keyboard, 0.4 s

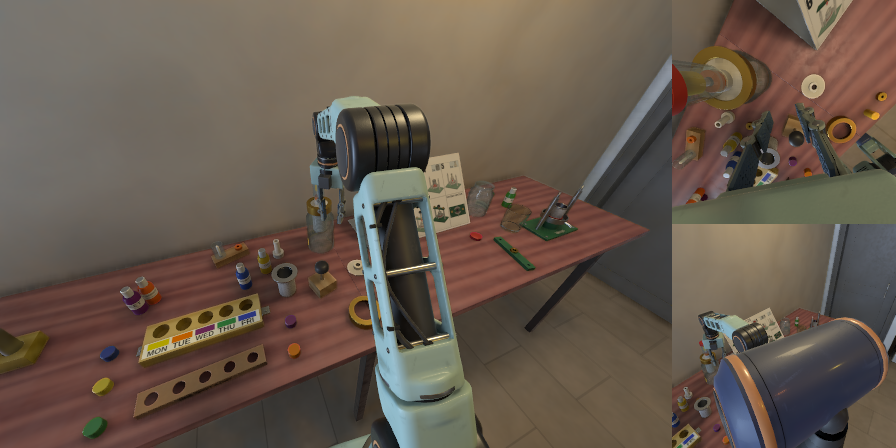R -13 441 634, 3 100 6, 95 -1 -31, 43. Base. Camera 1574, 0 60 80, 100 0 0

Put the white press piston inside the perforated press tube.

> a89 f31 w10 i1 q3 x1
